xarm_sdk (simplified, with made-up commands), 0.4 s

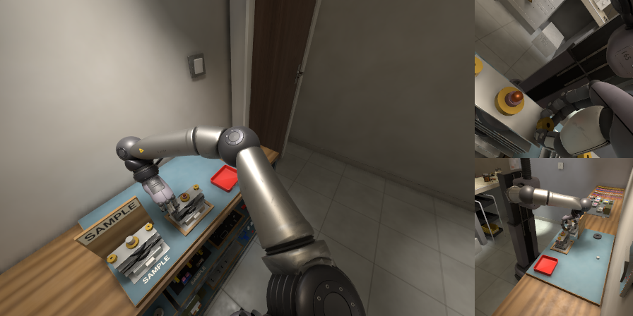R 462 -111 121, 0 0 -100, -100 -1 0, 12, tips 13 28 104, 20 52 105, 5 53 105, -8 35 48. Base. Camera 113 -59 583, 54 -51 -67, -69 -73 0
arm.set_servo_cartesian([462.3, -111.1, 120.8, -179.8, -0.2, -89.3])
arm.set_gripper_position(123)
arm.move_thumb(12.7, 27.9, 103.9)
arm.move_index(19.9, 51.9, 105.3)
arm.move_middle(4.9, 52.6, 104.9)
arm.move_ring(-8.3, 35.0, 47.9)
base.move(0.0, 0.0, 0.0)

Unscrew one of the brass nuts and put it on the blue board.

arm.set_servo_cartesian([461.1, -110.1, 120.9, -180.6, -0.3, -31.6])
arm.set_gripper_position(0)
arm.move_thumb(12.1, 35.1, 101.8)
arm.move_index(18.9, 47.2, 103.3)
arm.move_middle(4.8, 49.4, 103.8)
arm.move_ring(-8.3, 36.0, 46.9)
base.move(-0.1, 0.1, 0.0)
